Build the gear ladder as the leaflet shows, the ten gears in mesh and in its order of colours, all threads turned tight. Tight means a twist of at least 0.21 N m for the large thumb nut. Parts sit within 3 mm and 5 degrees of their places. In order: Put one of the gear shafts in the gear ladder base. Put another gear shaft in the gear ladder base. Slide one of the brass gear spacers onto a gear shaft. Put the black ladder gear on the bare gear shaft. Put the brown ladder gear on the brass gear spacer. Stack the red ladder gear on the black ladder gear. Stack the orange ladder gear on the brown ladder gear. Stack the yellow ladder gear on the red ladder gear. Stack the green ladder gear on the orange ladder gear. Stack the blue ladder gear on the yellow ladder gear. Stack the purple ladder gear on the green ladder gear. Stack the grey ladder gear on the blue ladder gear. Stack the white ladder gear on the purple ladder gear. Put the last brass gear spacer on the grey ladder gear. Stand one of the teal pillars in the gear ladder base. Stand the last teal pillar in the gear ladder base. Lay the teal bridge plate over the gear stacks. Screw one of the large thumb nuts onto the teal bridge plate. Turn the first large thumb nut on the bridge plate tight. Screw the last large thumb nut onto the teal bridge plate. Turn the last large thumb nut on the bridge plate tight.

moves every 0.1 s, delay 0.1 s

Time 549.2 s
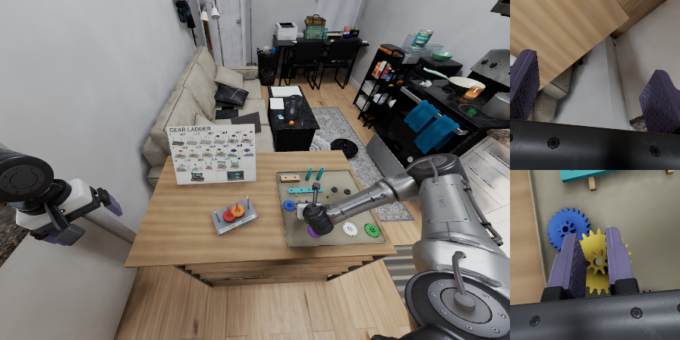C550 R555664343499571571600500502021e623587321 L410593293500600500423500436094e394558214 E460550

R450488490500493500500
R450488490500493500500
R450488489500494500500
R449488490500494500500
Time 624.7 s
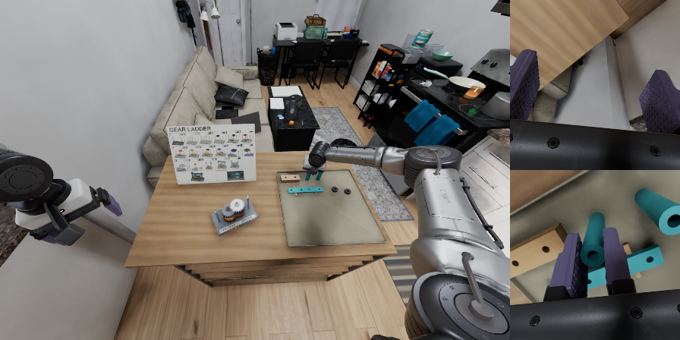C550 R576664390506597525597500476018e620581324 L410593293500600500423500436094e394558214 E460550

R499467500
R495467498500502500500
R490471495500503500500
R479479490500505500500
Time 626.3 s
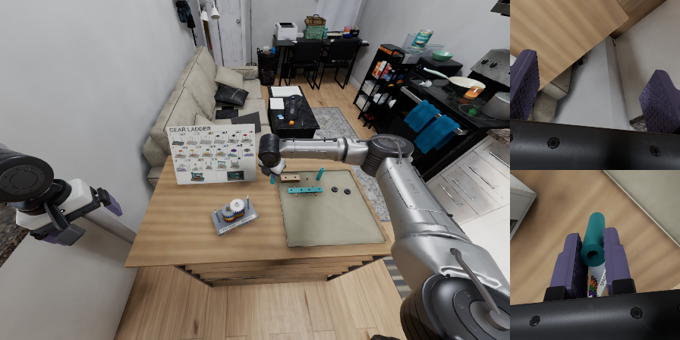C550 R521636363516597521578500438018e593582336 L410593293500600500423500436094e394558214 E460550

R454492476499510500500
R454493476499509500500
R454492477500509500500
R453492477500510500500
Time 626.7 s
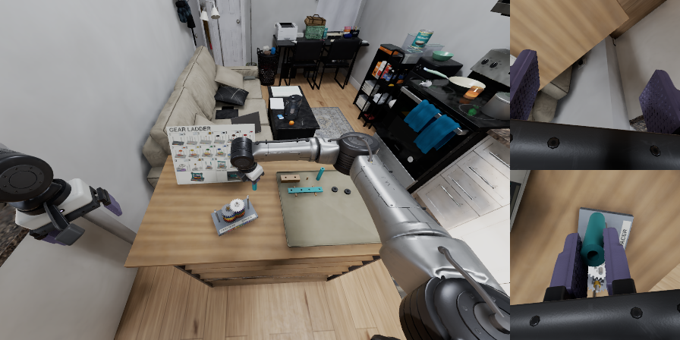C550 R501632353519597517568499427018e574583339 L410593293500600500423500436094e394558214 E460550

R453492477500510500500e453498497
R454493476500510500500e451491495
R455495477500510501500e451491492
R457500478500510501500e454498489
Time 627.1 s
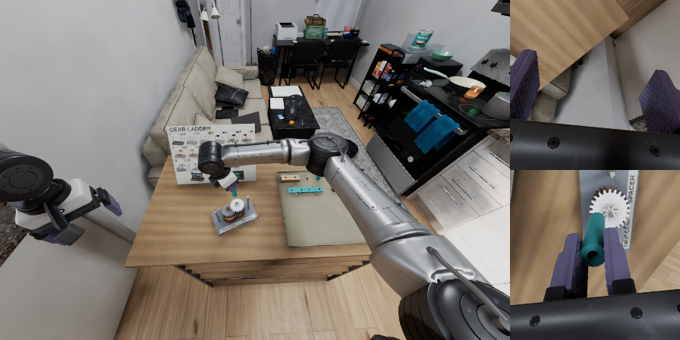C550 R481629343522596514556499417018e552582338 L410593293500600500423500436094e394558214 E460550

R462504481500509500500e461502488
R474507486500506500500
R485507493501504501500
R495505498
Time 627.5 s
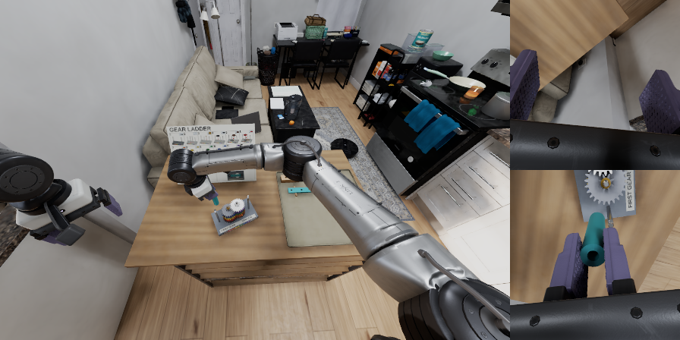C550 R465630335524597511545499411018e535582334 L410593293500600500423500436094e394558214 E460550

R499502499500500500500
R500500500
hold
R501500499
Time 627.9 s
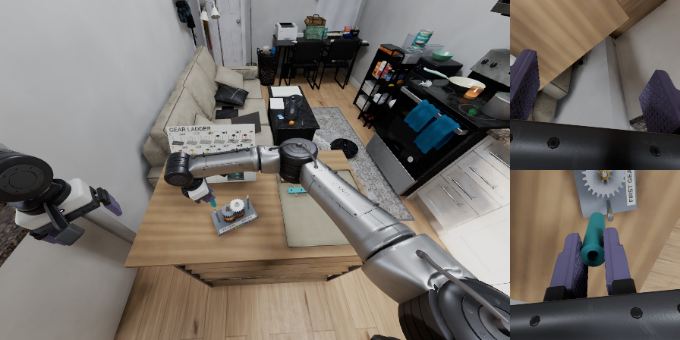C550 R463631334523597511544500410018e534583333 L410593293500600500423500436094e394558214 E460550

R502500494
R503501490
R503503490
R502506493
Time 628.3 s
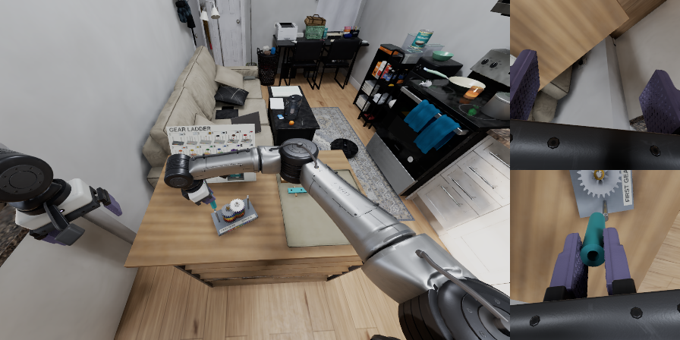C550 R464631332523597511544500410018e534584333 L410593293500600500423500436094e394558214 E460550

R501507497
R500507499
R500507500
R500506500
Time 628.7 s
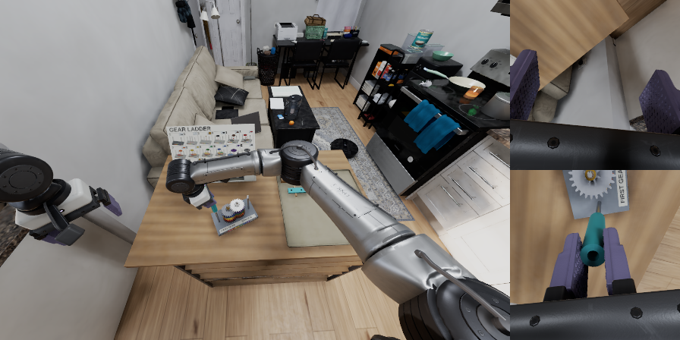C550 R464634330523597511544500410018e535585333 L410593293500600500423500436094e394558214 E460550

R500504500
R500501500500501500500
hold
hold
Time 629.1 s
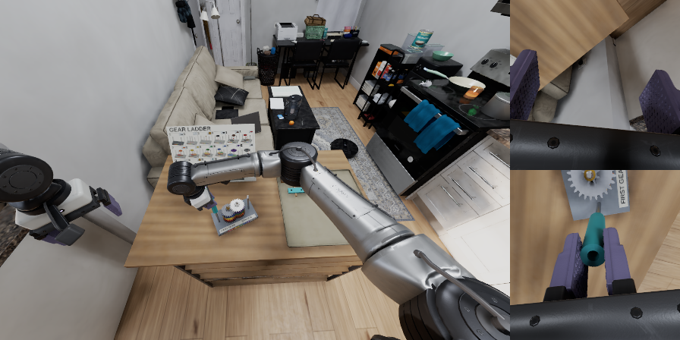C550 R464636330523597511544500410018e535586333 L410593293500600500423500436094e394558214 E460550

hold
R500501500
R500503500500499500500
R500504500
R500504500
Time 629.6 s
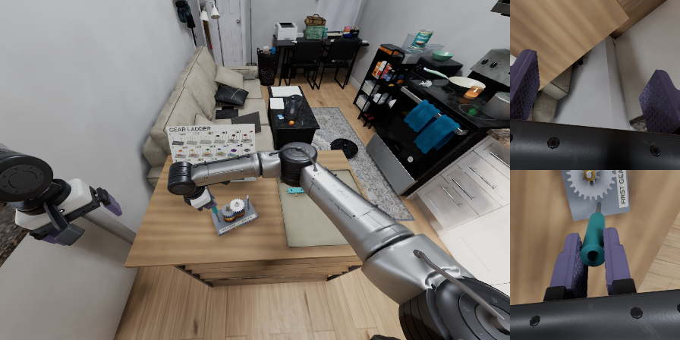C550 R464637330523597511544500410018e535586333 L410593293500600500423500436094e394558214 E460550

R500503500
hold
hold
hold
R500508500
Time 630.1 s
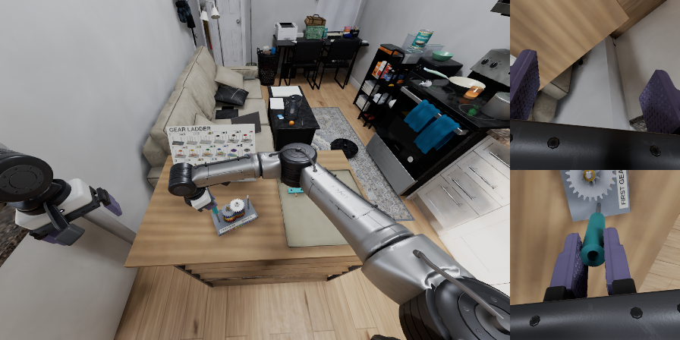C550 R464638330523597511544500410018e535587333 L410593293500600500423500436094e394558214 E460550

R500518500
R500525500
R500527500
R500529500
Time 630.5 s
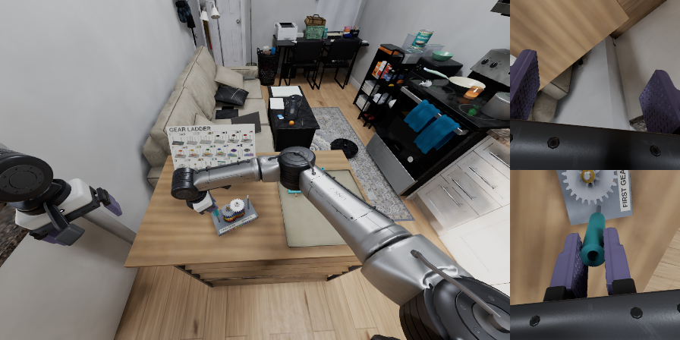C550 R464644330523597511544500410018e534590332 L410593293500600500423500436094e394558214 E460550

R500528499500501500500
R500525499
R500521500
R500516500
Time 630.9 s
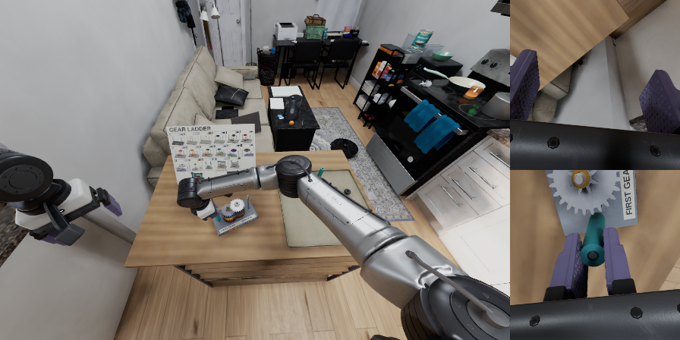C550 R464656330524597511543500410018e534597330 L410593293500600500423500436094e394558214 E460550

R500510500
R500504500
hold
hold
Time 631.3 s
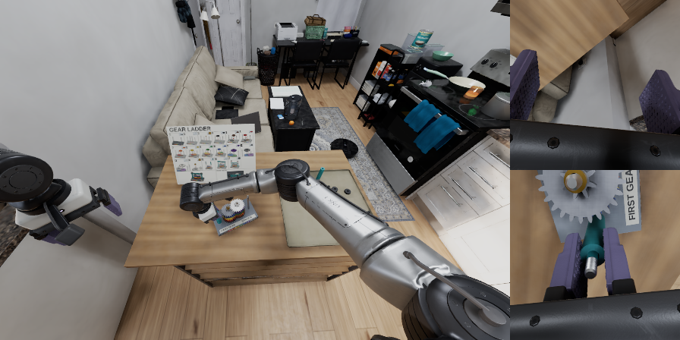C550 R464661330524597511543500410018e533599328 L410593293500600500423500436094e394558214 E460550

R500500500500500500510
hold
hold
hold
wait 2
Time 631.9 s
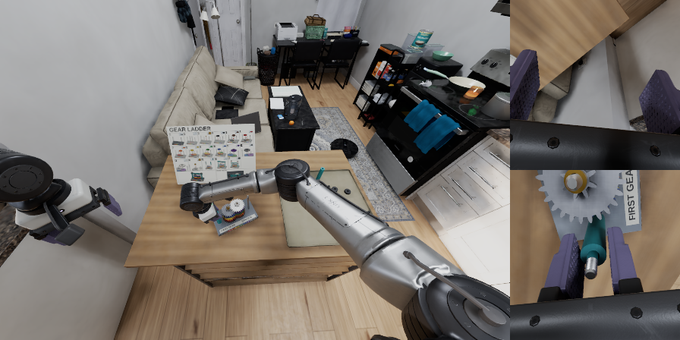C550 R464661330523597511543500410028e533599328 L410593293500600500423500436094e394558214 E460550

R500495500e500494502
R500486500
R500477501
R500471500
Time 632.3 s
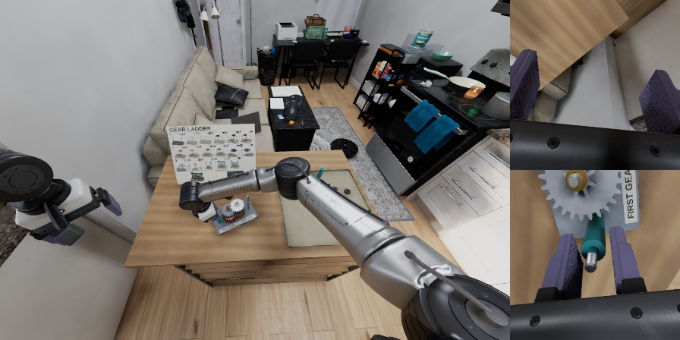C550 R464658330523597511543500410028e533597329 L410593293500600500423500436094e394558214 E460550

R504473502500500500516
R511481506
R523491512
R536498518
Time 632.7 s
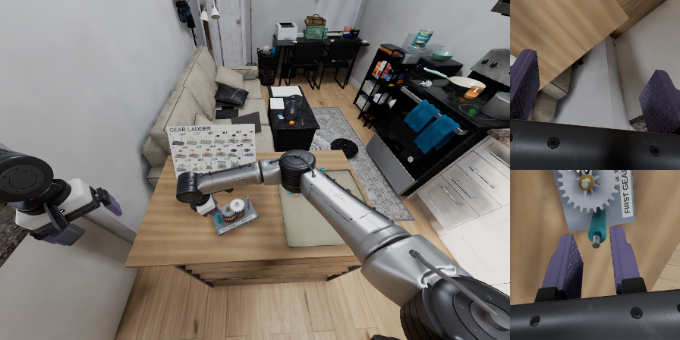C550 R466648331523597511543500410028e537592332 L410593293500600500423500436094e394558214 E460550

R545502522
R548504523e546495511
R547505523e545495508
R546504523e545494506
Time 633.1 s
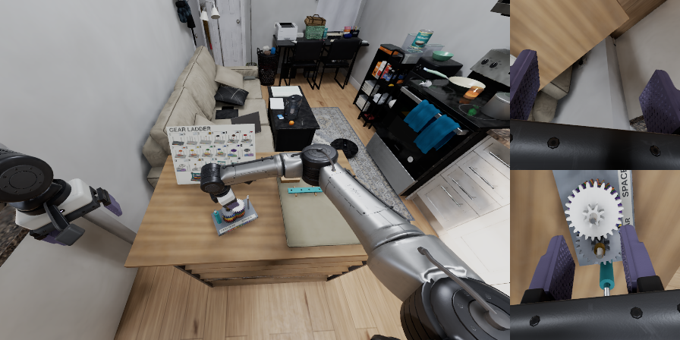C550 R484648340523597511543500410044e554591337 L410593293500600500423500436094e394558214 E460550

R546504523
R547503524
R547504523
R546504523
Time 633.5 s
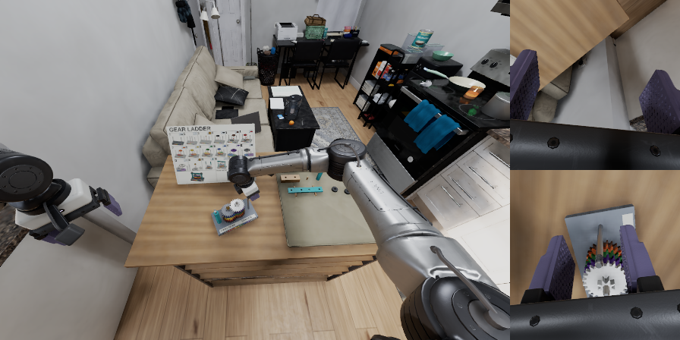C550 R502649348523597511543500410044e574588338 L410593293500600500423500436094e394558214 E460550

R546504523
R546504523
R547504523
R547504524e532490492
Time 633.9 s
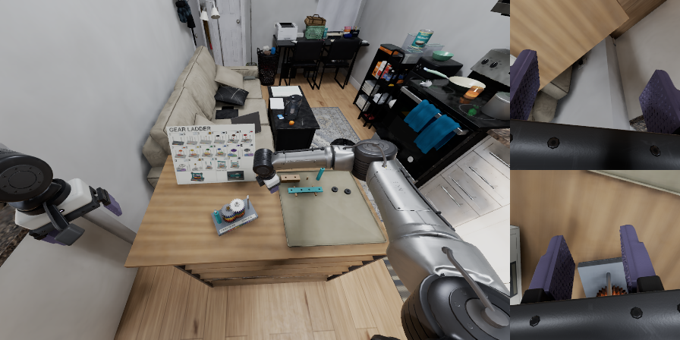C550 R525651360523597511543500410044e592586336 L410593293500600500423500436094e394558214 E460550

R547504524
R546504523
R547505522
R547504523
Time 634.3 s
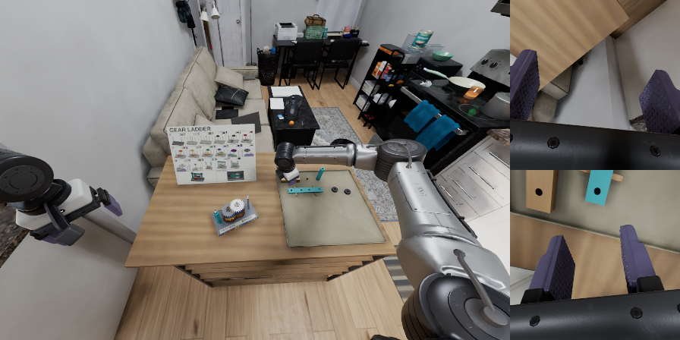C550 R546653370523597511543500410044e606583332 L410593293500600500423500436094e394558214 E460550

R547503524
R546503524500499500500
R546504523
R546504523
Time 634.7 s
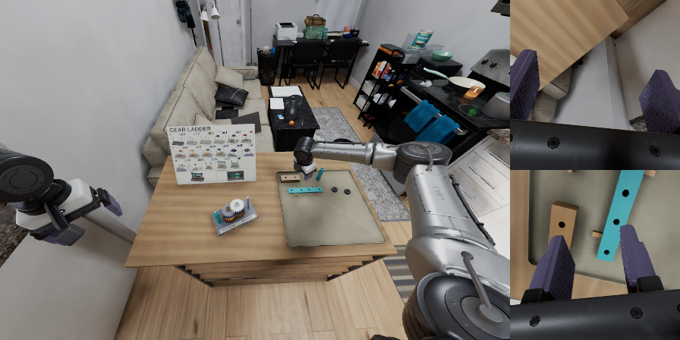C550 R567655380523597511544500410044e615581327 L410593293500600500423500436094e394558214 E460550

R544504522
R541503520
R533502516
R522502511
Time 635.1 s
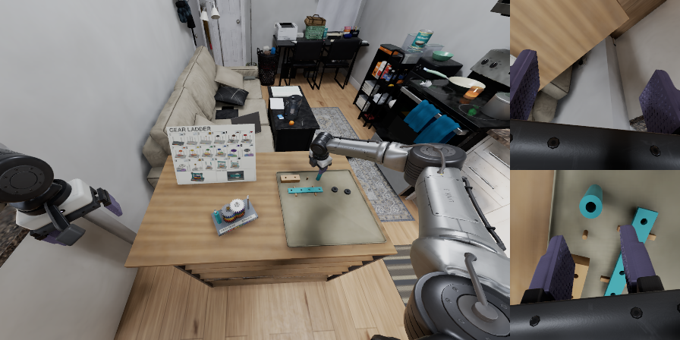C550 R586657389523597511544500410044e620580324 L410593293500600500423500436094e394558214 E460550

R511501506
hold
R500500500
hold
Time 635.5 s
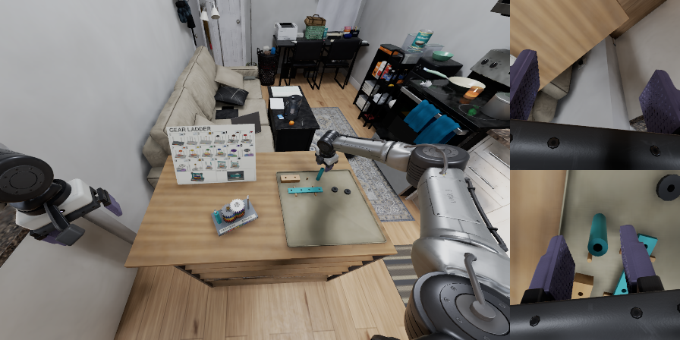C550 R592657393523597511544500410044e621580324 L410593293500600500423500436094e394558214 E460550

hold
R500506500500500500484
R499512500
R499515499501501500500
R500515499e496502502
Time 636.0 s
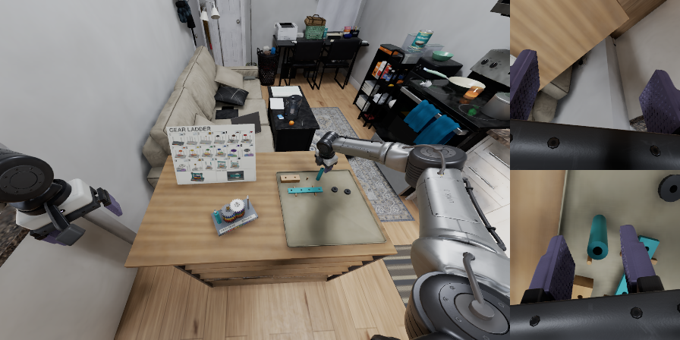C550 R592660392523597511544500410043e620581324 L410593293500600500423500436094e394558214 E460550

R501512500500500500500e496501502
R500508501
R499505500
hold
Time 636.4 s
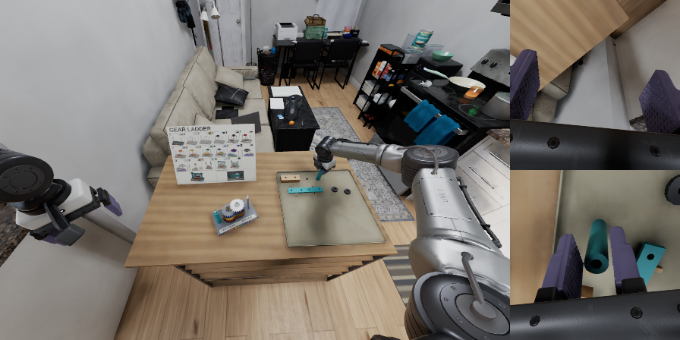C550 R592665392523597512544500410028e619582325 L410593293500600500423500436094e394558214 E460550

hold
R501500500500500500472
hold
hold
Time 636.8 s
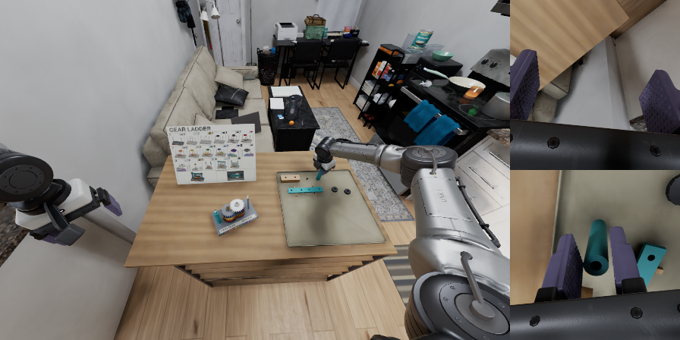C550 R592665392523597511544500410028e618582325 L410593293500600500423500436094e394558214 E460550

hold
hold
hold
R500498500
R500490500
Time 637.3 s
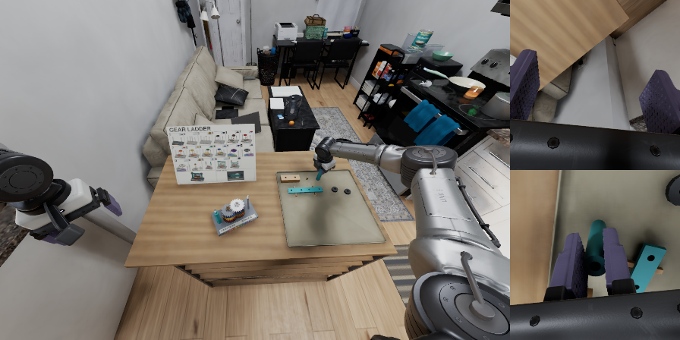C550 R592665392523597511544500410018e618582325 L410593293500600500423500436094e394558214 E460550

R499481500
R498472499
R494467497
R481469492
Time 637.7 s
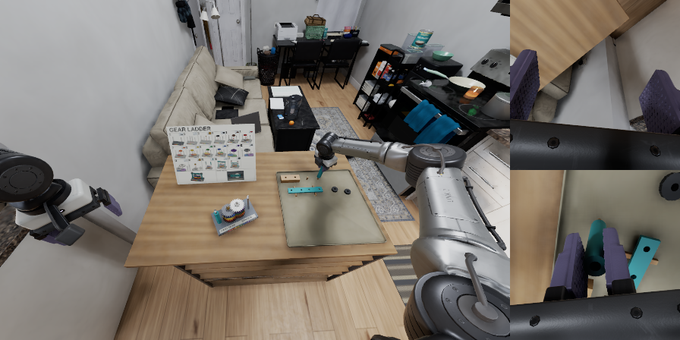C550 R592658392523597512544500410018e621580324 L410593293500600500423500436094e394558214 E460550

R467474486
R457481481
R452486479
R451487479
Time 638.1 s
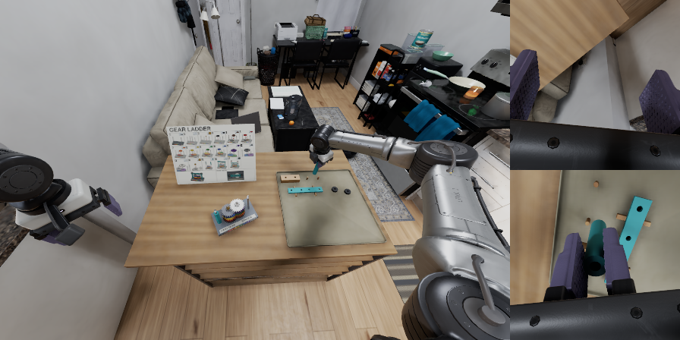C550 R582647388523597512544501410018e621577324 L410593293500600500423500436094e394558214 E460550

R451488479e481498512
R452488479e478499513
R452488479
R451488478
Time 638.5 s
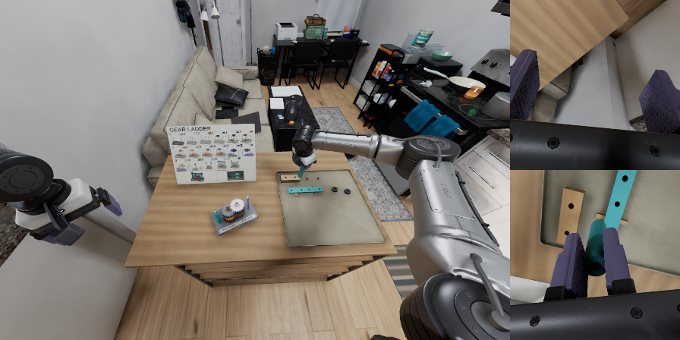C550 R558641377523597512544501410018e614577329 L410593293500600500423500436094e394558214 E460550

R451488478
R451488479
R451488478
R451488478
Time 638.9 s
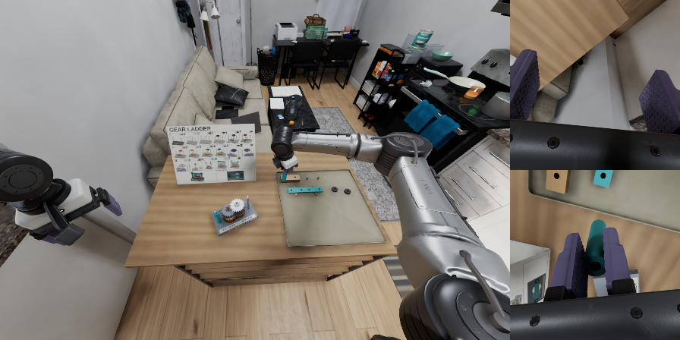C550 R536635368523597512544500410018e601579334 L410593293500600500423500436094e394558214 E460550

R451488479e462500510
R452489479e459498509
R452491479e457499507
R454496480
